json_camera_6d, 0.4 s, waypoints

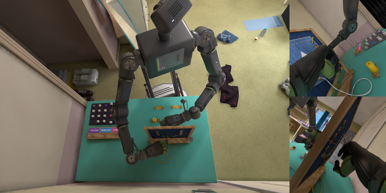R 127 281 1020, 76 -3 65, 54 -53 -66, 6, tips 17 32 106, 18 62 108, 6 43 74, -10 41 65, -21 39 59. L 114 190 1097, -56 57 60, 77 9 63, 0, tips 16 -38 106, 20 -52 108, 6 -45 64, -10 -42 56, -22 -41 52. Base. Camera 1206, -14 -40 -91
{"right": {"position": [0.127, 0.281, 1.020], "rotation": [-0.363, -0.849, 0.385, 0.535, -0.528, -0.659], "gripper": 0.006, "thumb": [0.017, 0.032, 0.106], "index": [0.018, 0.062, 0.108], "middle": [0.006, 0.043, 0.074], "ring": [-0.010, 0.041, 0.065], "little": [-0.021, 0.039, 0.059]}, "left": {"position": [0.114, 0.190, 1.097], "rotation": [-0.304, -0.814, 0.496, 0.774, 0.093, 0.626], "gripper": 0.000, "thumb": [0.016, -0.038, 0.106], "index": [0.020, -0.052, 0.108], "middle": [0.006, -0.045, 0.064], "ring": [-0.010, -0.042, 0.056], "little": [-0.022, -0.041, 0.052]}, "base": [0.000, 0.000, 0.000]}

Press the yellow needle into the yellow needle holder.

{"right": {"position": [0.052, 0.283, 0.986], "rotation": [-0.188, -0.923, 0.337, 0.477, -0.386, -0.790], "gripper": 0.006, "thumb": [0.018, 0.032, 0.106], "index": [0.018, 0.062, 0.108], "middle": [0.006, 0.044, 0.074], "ring": [-0.010, 0.041, 0.065], "little": [-0.022, 0.039, 0.059]}, "left": {"position": [0.116, 0.143, 1.067], "rotation": [-0.343, -0.875, 0.341, 0.730, -0.019, 0.683], "gripper": 0.000, "thumb": [0.020, -0.049, 0.101], "index": [0.021, -0.043, 0.102], "middle": [0.006, -0.045, 0.063], "ring": [-0.010, -0.043, 0.056], "little": [-0.022, -0.041, 0.051]}, "base": [0.000, 0.000, 0.000]}
